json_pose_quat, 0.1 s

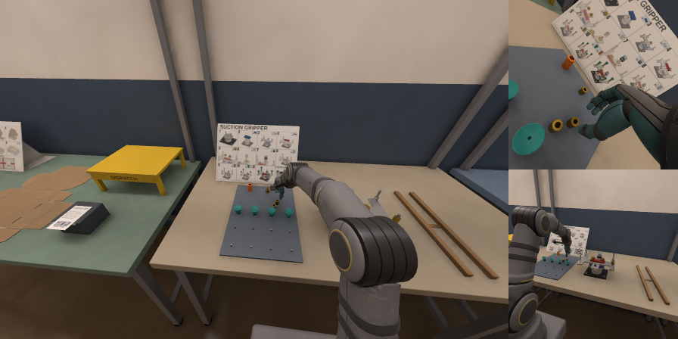R 581 119 58, 0 0 -100, 96 28 0, 28, tips 12 19 105, 20 60 105, 5 60 106. Base. Camera 28 168 562, 82 9 -57, 11 -99 0
{"arm": {"position": [0.581, 0.119, 0.058], "rotation": [0.002, -0.601, -0.799, -0.001], "gripper": 0.028, "thumb": [0.012, 0.019, 0.105], "index": [0.020, 0.060, 0.105], "middle": [0.005, 0.060, 0.106]}, "base": [0.000, 0.000, 0.000]}

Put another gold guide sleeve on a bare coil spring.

{"arm": {"position": [0.582, 0.121, 0.041], "rotation": [0.001, -0.601, -0.799, -0.003], "thumb": [0.012, 0.020, 0.105]}}
